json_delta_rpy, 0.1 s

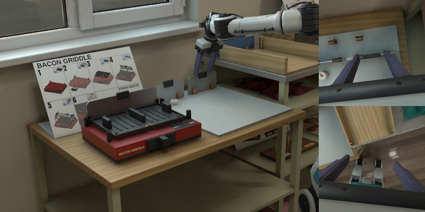R 440 9 457, 0 0 -100, 0 -100 0, 128. L 645 435 108, 30 14 -94, 43 -90 0, 72. Base. Camera -1424 1049 698, 93 -18 -33, -21 -98 -4

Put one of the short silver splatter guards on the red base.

{"left": {"grip": 0.26}}
